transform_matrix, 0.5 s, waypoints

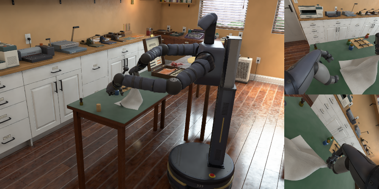R 539 117 922, -8 -25 -96, 95 -32 0, 0, tips 13 36 124, 24 45 124, 6 47 125, -10 42 56, -22 42 51. L 607 331 903, -17 -56 -81, -95 30 -1, 55, tips 15 -12 124, 24 -82 125, 7 -82 125, -10 -40 66, -21 -39 60. Base. Camera 140 1823 1510, 18 -91 -37, -98 -21 3
right matrix: 0.313 0.946 -0.084 0.539 0.911 -0.324 -0.254 0.117 -0.268 0.003 -0.964 0.922; gripper: 0.000; thumb: 0.013 0.036 0.124; index: 0.024 0.045 0.124; middle: 0.006 0.047 0.125; ring: -0.010 0.042 0.056; little: -0.022 0.042 0.051
left matrix: -0.248 -0.953 -0.174 0.607 -0.769 0.303 -0.563 0.331 0.589 -0.005 -0.808 0.903; gripper: 0.055; thumb: 0.015 -0.012 0.124; index: 0.024 -0.082 0.125; middle: 0.007 -0.082 0.125; ring: -0.010 -0.040 0.066; little: -0.021 -0.039 0.060
base: 0.000 0.000 0.000

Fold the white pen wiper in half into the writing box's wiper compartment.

right matrix: 0.306 0.947 -0.099 0.535 0.901 -0.322 -0.291 0.104 -0.307 0.000 -0.952 0.939; thumb: 0.018 0.065 0.111; index: 0.019 0.034 0.118; middle: 0.004 0.034 0.117; ring: -0.011 0.043 0.056; little: -0.021 0.041 0.051
left matrix: -0.248 -0.953 -0.175 0.607 -0.769 0.303 -0.562 0.331 0.589 -0.005 -0.808 0.902; gripper: 0.056
